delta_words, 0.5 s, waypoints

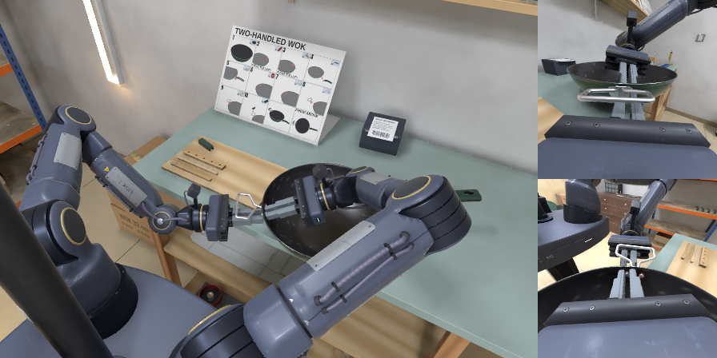R 7 661 613, -94 35 -5, -11 -15 98, 8. L -23 677 612, 100 -2 2, 2 3 -100, 7. Base. Camera 746, 0 67 74, 100 0 0

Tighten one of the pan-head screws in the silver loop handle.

R right 0 tipaway 0 close 2 L right 0 tipaway 3 ccw 1 close 7 B500500500
